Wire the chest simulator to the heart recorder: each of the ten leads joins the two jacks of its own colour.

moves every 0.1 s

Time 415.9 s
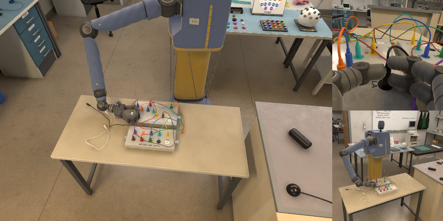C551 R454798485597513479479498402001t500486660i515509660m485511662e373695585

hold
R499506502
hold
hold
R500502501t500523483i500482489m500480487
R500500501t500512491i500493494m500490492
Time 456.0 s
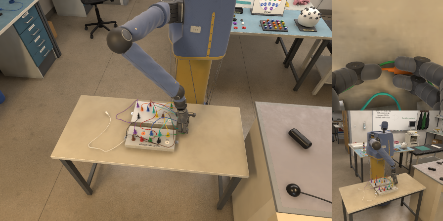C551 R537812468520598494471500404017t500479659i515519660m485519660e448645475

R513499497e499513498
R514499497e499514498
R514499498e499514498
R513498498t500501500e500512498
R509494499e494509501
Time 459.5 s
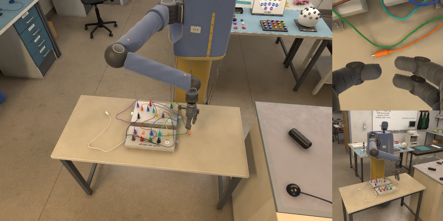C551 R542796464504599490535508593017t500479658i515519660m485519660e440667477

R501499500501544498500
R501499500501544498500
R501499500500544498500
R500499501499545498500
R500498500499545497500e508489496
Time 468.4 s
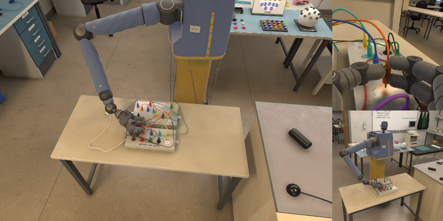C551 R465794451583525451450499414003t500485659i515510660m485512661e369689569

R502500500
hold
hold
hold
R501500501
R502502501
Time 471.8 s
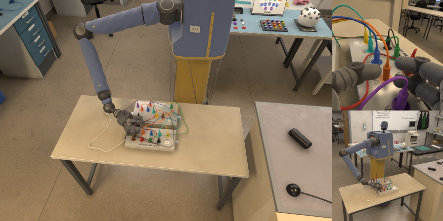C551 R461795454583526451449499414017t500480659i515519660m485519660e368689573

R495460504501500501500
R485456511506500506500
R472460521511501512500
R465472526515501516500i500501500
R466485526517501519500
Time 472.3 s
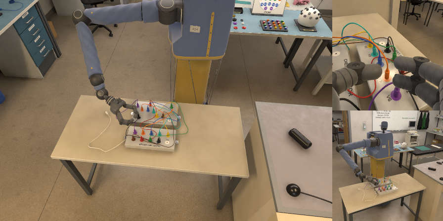C551 R450777461577544454448503415016t500480659i515518660m485519660e364676594

R466493524518502521500
R463496526520502523500
R460496530522503525500
R457496533523504528500
R455496534524504531500
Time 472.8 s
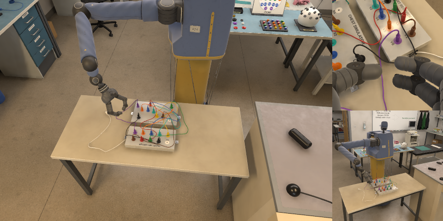C551 R428776476548583472440508421016t500480659i515519660m485519660e364672603

R454501534524505532500
R454506533524506532500
R465509525518504525500
R481507514510502515500
R491506508505501508500
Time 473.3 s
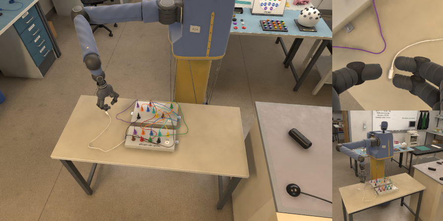C551 R408779490507600498431504428016t500480659i515519660m485519660e364673590

R494506507504500506500
R494506506503500505500
R494506505503501504500
R493506506503501504500
R493506506503501504500
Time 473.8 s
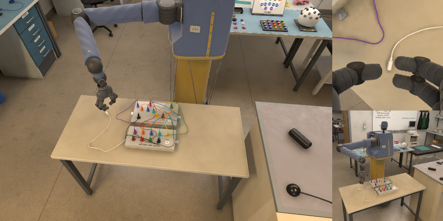C551 R403783493499600504430502429016t500480659i515519660m485519660e365674586

R494505506502501504500
R495505507502500504500
R493509508502500504500
R486524511
R482538513
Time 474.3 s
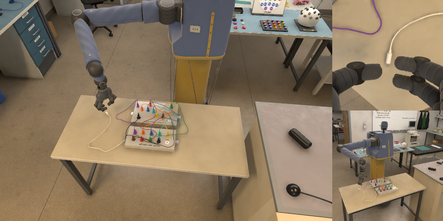C551 R399788497492599508429500430016t500480659i515519660m485519660e365675585

R487539511500500501500
R496531505
R501516501
Re501495496
hold
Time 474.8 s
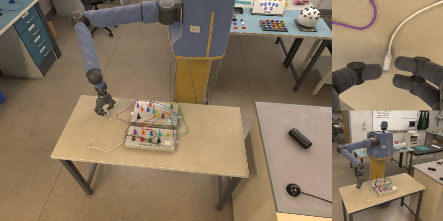C551 R394804500491599509429500430016t500480659i515519660m485519660e365677584

hold
hold
hold
hold
R501508498500505500500
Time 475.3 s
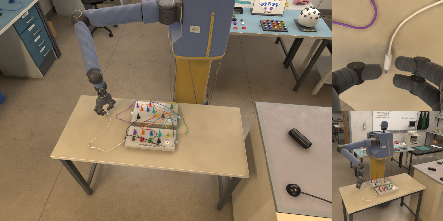C551 R394803500491599509429500430016t500480659i515519660m485519660e365675584

R502518497500509500500
R502520498
R501515500
R501510501
R501507502
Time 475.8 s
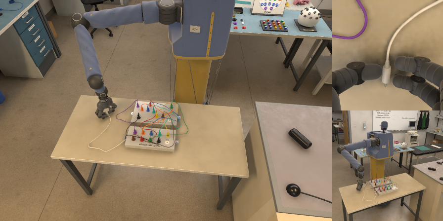C551 R395812499492599510424500436016t500480659i515519660m485519660e366677579

hold
Ri500500501
hold
hold
R500499502t500505500i500496501m500495500
hold
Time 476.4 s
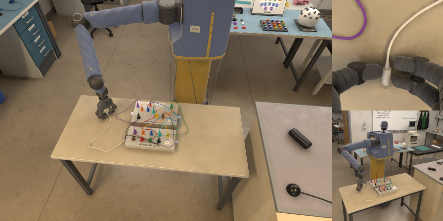C551 R394813499492599509424500436011t500483659i515517659m485517660e366677580

R500499502i500496501m500495500
Rt500504500i500496501m500495500
Rt500498500i500496501m500499500
Rt500499499i500500501m500499499
R501498502t500503498i500498499m500496498
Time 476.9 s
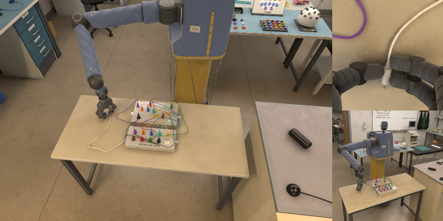C551 R394813499492599509424500436007t500484659i515512660m485513660e366677580

R501495501
R501490501
R501485501
R501480501t500504498i500498499m500496498
R501477500m500495498
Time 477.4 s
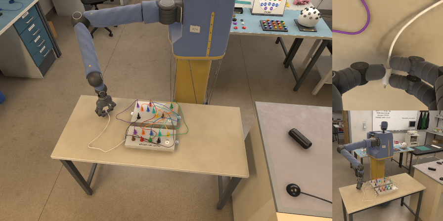C551 R394807499492599509424500435004t500485658i515512659m485513660e365676582

R501484500500501500500t500505498i500497499
R501493501t500505497m500494497
Rt500506497
Ri500496498m500493496
R500496500499499500500
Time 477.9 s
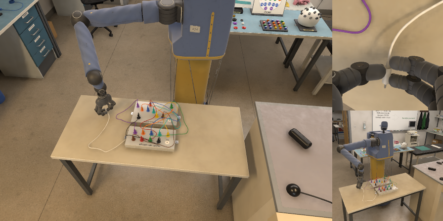C551 R394804499492599509423500436004t500486659i515511659m485513661e365676583

R496482497492495496500t500507496i500495498m500492496
R492467493484490491500
R488456491479487488500t500508495i500497498m500491495
R486452488476486488500
R485448484474485489500t500509495i500498499m500489494
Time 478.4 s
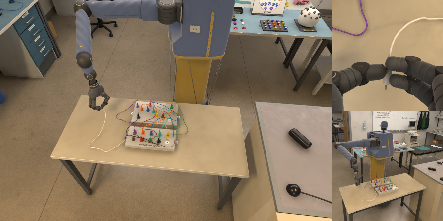C551 R389786493510597478436489424000t500487658i515506657m485514661e364671610

R483444481472485489500
R481440479471485490500t500509495i500498500m500487494
R480439479471487492500t500510494i500498499m500486492
R481439479472489494500e511532541
R481439479474490495500t500510494i500498499m500483490e509538529
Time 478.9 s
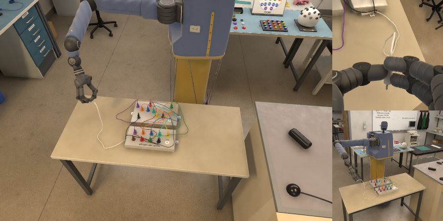C551 R381760483529579446450465421000t500488658i515504656m485515663e368671637

R480431474472490495500
R477422471470490496500
R478428474474492497500t500511494i500497499m500482489
R481436477480494498500e499511495
R483439477483496498500t500511494i500497499m500480488
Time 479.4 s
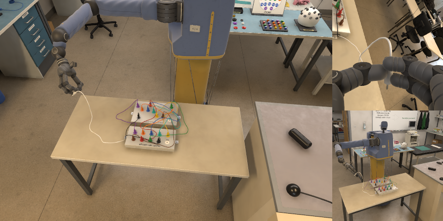C551 R371726469542550425458437435000t500489658i515502656m485515663e370681642

R484439477484497498500
R485437478486498499500t500512493i500496498m500479487
R486437481488498499500
R488435484490499499500t500513493i500496498m500478486e495499482
R491434486491499499500e495499481
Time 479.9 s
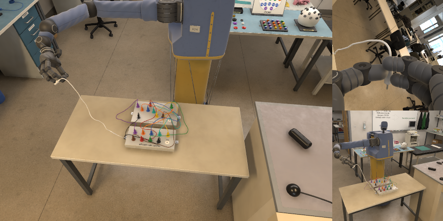C551 R362690457547530417459424450000t500489658i515502656m485515663e368681634

R493436488492499500500t500514492i500495497m500477485e496497481
R494440491494500500500m500476484e496495482
R496447493496500500500
R497456495497500500500t500515491i500494496m500475483
R498462495
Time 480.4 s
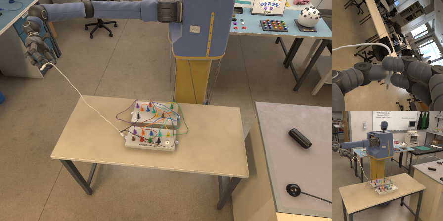C551 R359663453548523415459420455000t500490658i515501656m485515663e366678625

R497464495498500499500t500516491i500493496m500474482
R497463495
R497463496499500500500t500517490i500493495m500473481
R498463496
R498463496499500500500t500518489i500492494m500472480
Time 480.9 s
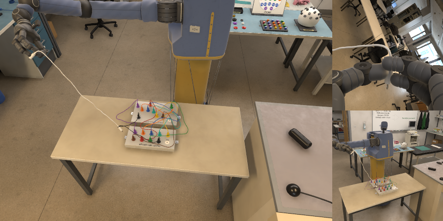C551 R357647450548521415459420457000t500490659i515501656m485515664e364673616

R499466496
R499470497t500518488i500491494m500471479
R499478498
R500488500t500519488i500490493m500470478
R501495501
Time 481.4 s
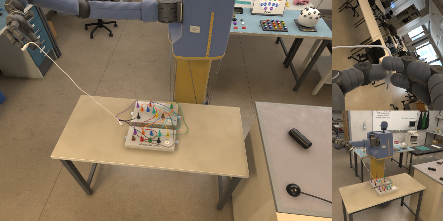C551 R355634448548521415459420457000t500490659i515501657m485515664e364670608

Rt500520487m500469477
hold
hold
Rt500521487i500489492m500468476
hold
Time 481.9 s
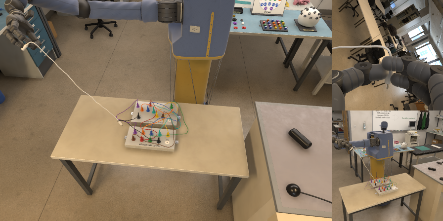C551 R355634448548521415459420457000t500490659i515501657m485516664e364670608

R502498502
hold
Rm500467474
hold
R502498501
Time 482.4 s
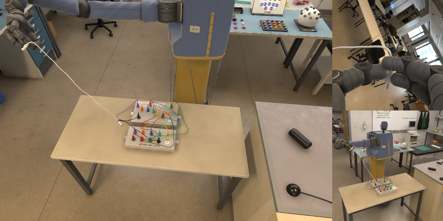C551 R355634448548521415459420457000t500490659i515501657m485516664e364670608

R505498501
R514500503
R524501504
R534502506e500509514
R539503506e502511515
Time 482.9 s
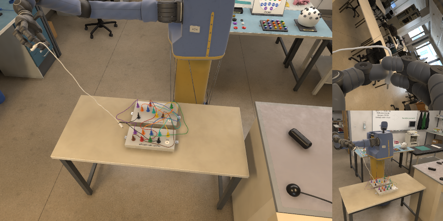C551 R366635449548521415459420457000t500490659i515501657m485516664e364672612

R542504505e503510516
R542506505e501509514
R543504506
R543504506
R542504506t500520488m500466473
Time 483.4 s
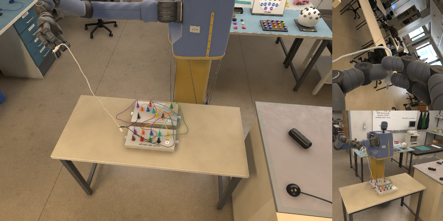C551 R388639451548521415459420457000t500490659i515501657m485516664e365676620

R542504506
R540504505
R537504505
R530503504
R522501504e501505503
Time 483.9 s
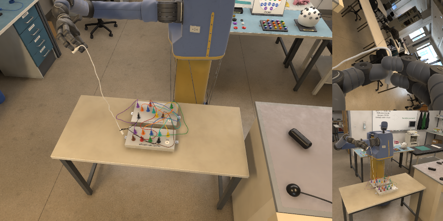C551 R406642453548521415459420457000t500490659i515500657m485516664e366678623

R512500503
hold
hold
hold
hold
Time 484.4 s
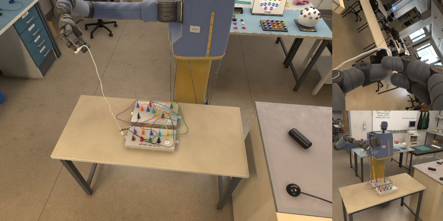C551 R407642454548521415459420457000t500490659i515500657m485515664e366679623

Ri500489491m500466472
hold
hold
R491502501
R480506501
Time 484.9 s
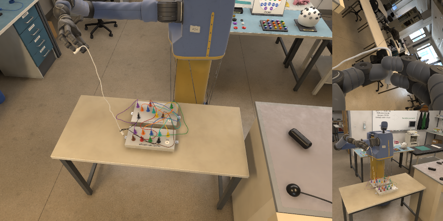C551 R406643454548521415459420457000t500490660i515500657m485515664e366678624

R470510501
R467511501
R465512501
R466512501e500503502
R466512501
